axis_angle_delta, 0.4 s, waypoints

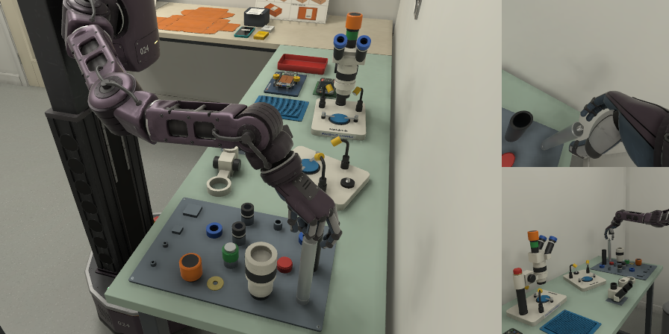R 635 -443 180, 0 0 -100, 97 -26 0, 42, tips 12 12 105, 20 66 105, 5 67 105, -8 34 55, -18 33 50. Base. Camera 672 -918 651, -23 78 -59, 96 28 0

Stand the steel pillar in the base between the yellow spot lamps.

position: 0.1 0.0 -2.0; rotation: 0.25 -0.97 0.01 0.1; gripper: 4.2; thumb: 0.0 0.0 0.0; index: 0.0 0.0 0.0; middle: 0.0 0.0 0.0; ring: 0.0 0.0 0.0; little: 0.0 0.0 0.0
base: 0.0 0.0 0.0
